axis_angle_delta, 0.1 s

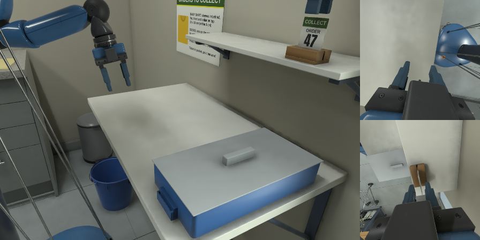R 739 -204 1242, 1 0 -100, 98 20 1, 26. L 322 117 1004, 18 -18 -97, -98 -12 -16, 50. Base. Camera 286 -679 1257, 26 86 -44, 96 -29 1

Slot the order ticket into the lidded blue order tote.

right position: 0.0 0.0 -0.4; gripper: 2.3
left position: 0.0 0.0 0.0
base: 0.0 0.0 0.0
